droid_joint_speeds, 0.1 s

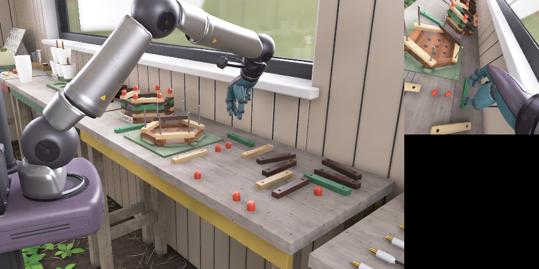R joints 7 42 28 67 18 65 -80, 600 198 108, -2 -2 -100, 5 100 -2, 31, tips 15 23 125, 23 70 125, 7 70 125, -10 40 66, -22 39 60. Torso joints 516. Base. Camera 91 -819 422, 34 88 -32, 93 -36 -1

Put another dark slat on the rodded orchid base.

[0.24, 0.36, -0.03, -0.43, -0.08, 0.31, -0.38, 0.67, 0.000, 0.000, 0.000, 0.000, 0.000, 0.000, 0.000, 0.000, 0.000, 0.000, 0.000, 0.000, 0.000, 0.000, 0.000, 0.000, 0.000, 0.000, 0.00]
